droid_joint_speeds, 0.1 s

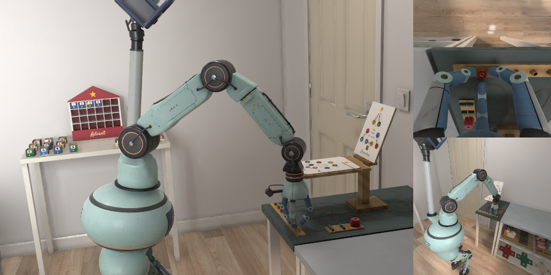R joints 17 41 94 4 38 -89, 494 -163 832, -1 0 -100, 35 94 0, 28, tips 0 -22 147, 19 11 147, -19 11 147. Torso joints 269. Base. Camera 228 -1695 1517, -1 97 -24, 100 -1 -7

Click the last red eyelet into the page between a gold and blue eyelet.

[0.00, 0.00, 0.00, 0.00, 0.00, 0.00, 0.85, 0.000, 0.054, 0.000, -0.048, -0.029, 0.001, 0.045, -0.026, 0.000, 0.000, 0.000, 0.000, 0.00]
